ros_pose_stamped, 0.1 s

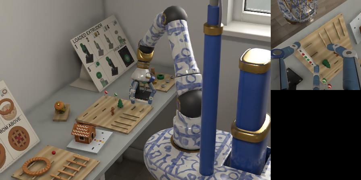R 414 -220 57, 1 37 -93, 87 45 19, 86, tips 0 -56 147, 38 22 147, -45 29 147. Base. Camera -475 1357 1085, 44 -76 -48, -88 -48 -4
pose: {position: {x: 0.4135, y: -0.2197, z: 0.0569}, orientation: {x: -0.498, y: -0.846, z: -0.164, w: 0.091}}
gripper: {position: 0.0858}
thumb: {thumb_x: 0.0000, thumb_y: -0.0557, thumb_z: 0.1466}
index: {index_x: 0.0379, index_y: 0.0216, index_z: 0.1466}
middle: {middle_x: -0.0450, middle_y: 0.0286, middle_z: 0.1467}
base: {forward: 0.0000, left: 0.0000, turn_left: 0.000}

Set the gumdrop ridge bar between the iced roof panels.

pose: {position: {x: 0.4161, y: -0.2130, z: 0.0776}, orientation: {x: -0.495, y: -0.850, z: -0.161, w: 0.086}}
gripper: {position: 0.0734}
thumb: {thumb_x: 0.0000, thumb_y: -0.0527, thumb_z: 0.1466}
index: {index_x: 0.0419, index_y: 0.0246, index_z: 0.1466}
middle: {middle_x: -0.0421, middle_y: 0.0227, middle_z: 0.1465}
base: {forward: 0.0002, left: -0.0001, turn_left: 0.000}
